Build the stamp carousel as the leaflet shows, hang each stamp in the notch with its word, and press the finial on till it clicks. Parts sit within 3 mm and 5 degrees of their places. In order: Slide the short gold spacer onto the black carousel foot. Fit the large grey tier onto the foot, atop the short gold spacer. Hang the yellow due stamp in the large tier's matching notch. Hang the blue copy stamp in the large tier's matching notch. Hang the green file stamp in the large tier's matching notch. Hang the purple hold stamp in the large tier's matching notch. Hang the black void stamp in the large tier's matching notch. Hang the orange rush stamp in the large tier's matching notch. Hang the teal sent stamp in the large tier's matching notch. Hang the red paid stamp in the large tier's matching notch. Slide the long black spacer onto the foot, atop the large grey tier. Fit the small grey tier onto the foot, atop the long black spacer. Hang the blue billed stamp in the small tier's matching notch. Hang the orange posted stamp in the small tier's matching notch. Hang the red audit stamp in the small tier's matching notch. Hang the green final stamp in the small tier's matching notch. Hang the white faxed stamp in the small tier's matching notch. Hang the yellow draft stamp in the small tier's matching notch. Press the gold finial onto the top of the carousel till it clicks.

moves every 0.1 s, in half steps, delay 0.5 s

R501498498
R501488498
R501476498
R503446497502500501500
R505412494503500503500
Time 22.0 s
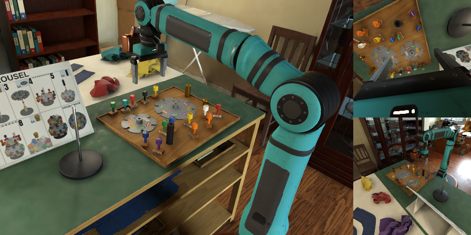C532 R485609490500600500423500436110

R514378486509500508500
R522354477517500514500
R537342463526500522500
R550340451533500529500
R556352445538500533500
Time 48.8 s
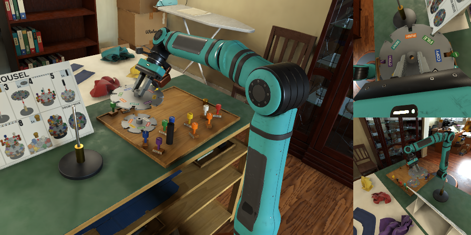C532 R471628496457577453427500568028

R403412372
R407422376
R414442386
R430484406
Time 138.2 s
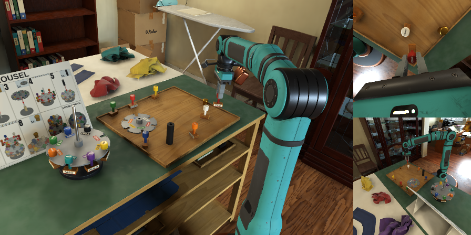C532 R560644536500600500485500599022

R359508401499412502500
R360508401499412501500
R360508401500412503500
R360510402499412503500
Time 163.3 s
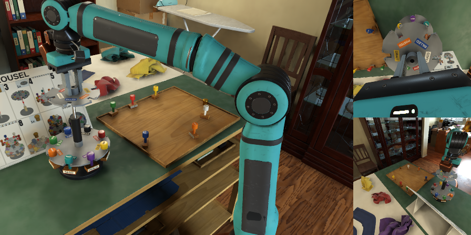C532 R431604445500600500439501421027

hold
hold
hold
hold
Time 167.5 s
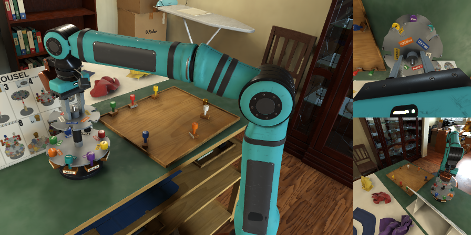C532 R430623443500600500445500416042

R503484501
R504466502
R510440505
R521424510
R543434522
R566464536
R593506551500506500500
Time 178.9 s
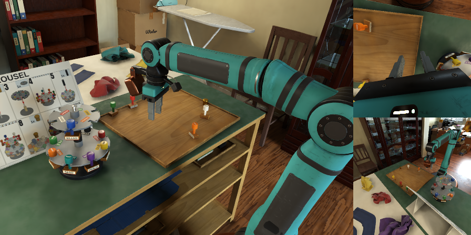C532 R495636470499600499456499410042

R596534560503528497500
R568524543501520499500
R540512525
hold
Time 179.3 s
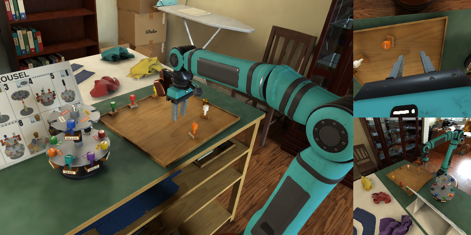C532 R517644484499600499437498422042

hold
hold
hold
hold
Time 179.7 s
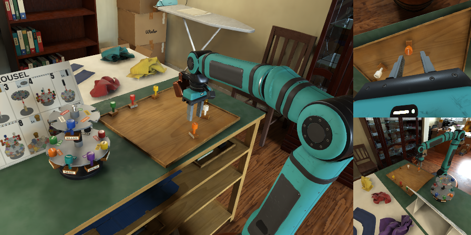C532 R531650494499600499426499433042

hold
R500498497
R498498496
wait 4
R500508500
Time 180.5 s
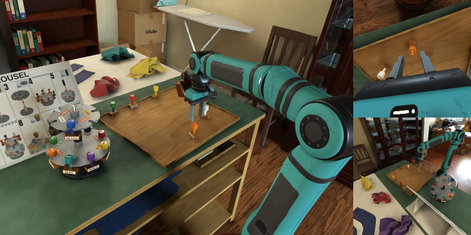C532 R532651495500600500425500433042

R500518500
R500536500
R501546499
R501546499
R501538499
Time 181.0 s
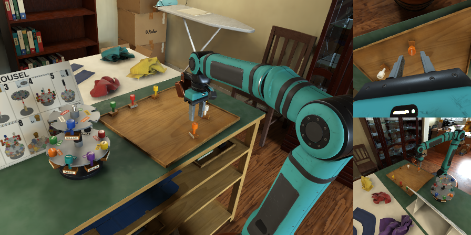C532 R532651495500600500425500433042

R501526499
R501516499
hold
hold
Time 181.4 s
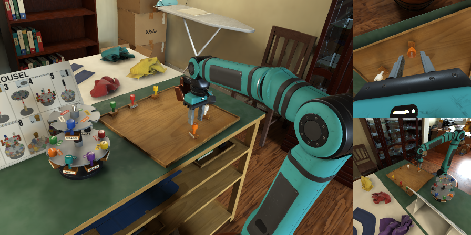C532 R532656495500600500425500433042

hold
R501498499500500500460
R501498499500500500460
R501498499500500500464
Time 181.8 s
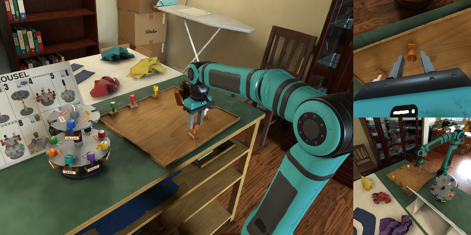C532 R532661495500600500425500433042

hold
hold
hold
R500482497
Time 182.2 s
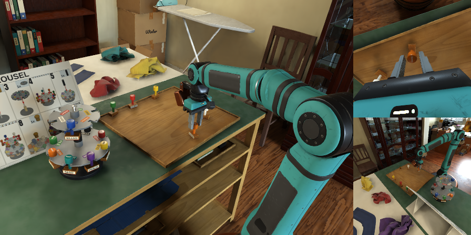C532 R532661495500600500425500433026

R497466495500498500500
R482446484500484500500
R460436467501468501500
R427434444500442500500
R399434420500420500500
R379436404500404500500
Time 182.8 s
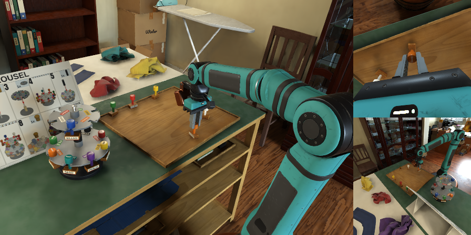C532 R532660495500600500425500433022

R369438395498396501500
R367438394499394503500
R366440392499394503500
R366438393498394502500
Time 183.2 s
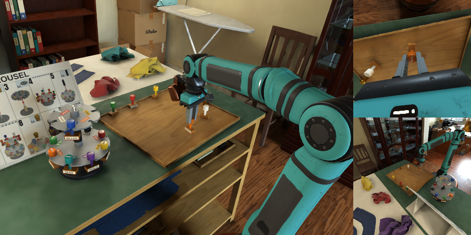C532 R525651490500600500439500421022

R365438392498392500500
R363438392498392500500
R363440393498392501500
R363440393497392501500
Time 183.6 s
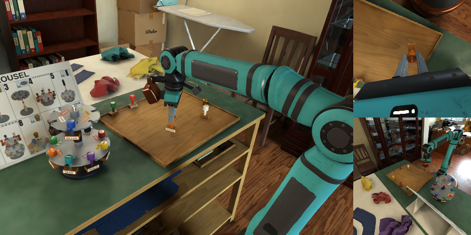C532 R505641474501600501490501401022

R366440394497394501500
R373442399497398500500
R384448408497408500500
R410458426498426501500
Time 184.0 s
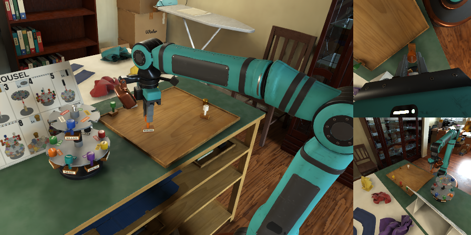C532 R484632458501600501546501411022

R434470448498448501500
R465482468498470501500
hold
hold
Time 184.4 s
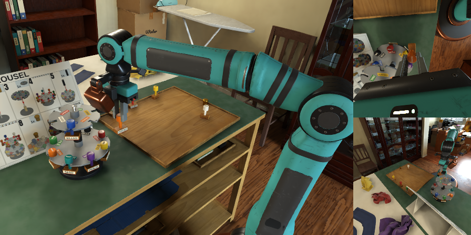C532 R463623442500600501587500450022

hold
hold
hold
hold
